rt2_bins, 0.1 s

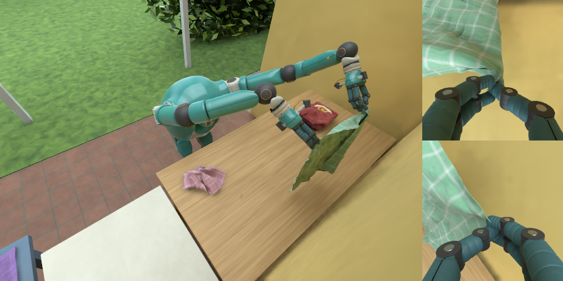R 713 60 1252, 81 33 -49, 59 -54 60, 0, tips 0 -1 144, 12 0 147, -12 4 147. L 702 393 1251, 77 -18 -62, 15 98 -10, 0, tips 0 7 145, 12 -5 147, -12 -3 146. Base. Camera 869 -476 1763, -53 37 -76, 56 83 2

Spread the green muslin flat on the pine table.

0 128 128 128 128 128 128 255 128 128 128 128 128 128 128 128 128 128 128 128 128 128 128 255 128 128 128 128 128 128 128 128 128 128 128 128
